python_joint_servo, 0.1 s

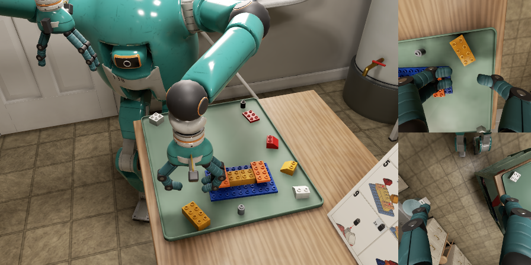R joints 135 61 -67 117 122 -98 1, 363 -80 210, 0 0 -100, 0 100 0, 126, tips 0 -75 146, 12 74 147, -12 74 147. L joints 126 62 -102 63 -66 84 -55, 635 292 71, -2 -1 -100, 21 -98 1, 41, tips 0 29 130, 12 -28 130, -12 -29 131. Torso joints 387. Base. Camera 1135 403 658, -75 -14 -64, -15 99 -3
right.servo_j([2.355, 1.067, -1.177, 2.047, 2.125, -1.713, 0.012])
right.gripper.move(0.126)
right.move_thumb(0.000, -0.075, 0.146)
right.move_index(0.012, 0.074, 0.147)
right.move_middle(-0.012, 0.074, 0.147)
left.servo_j([2.194, 1.080, -1.782, 1.094, -1.153, 1.463, -0.953])
left.gripper.move(0.041)
left.move_thumb(0.000, 0.029, 0.130)
left.move_index(0.012, -0.028, 0.130)
left.move_middle(-0.012, -0.029, 0.131)
torso.move(0.387)
base.move(0.000, 0.000, 0.000)

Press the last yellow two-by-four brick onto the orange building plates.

right.servo_j([2.354, 1.067, -1.177, 2.047, 2.125, -1.713, 0.010])
left.servo_j([2.186, 1.065, -1.785, 1.062, -1.148, 1.461, -0.901])
left.move_middle(-0.012, -0.028, 0.131)
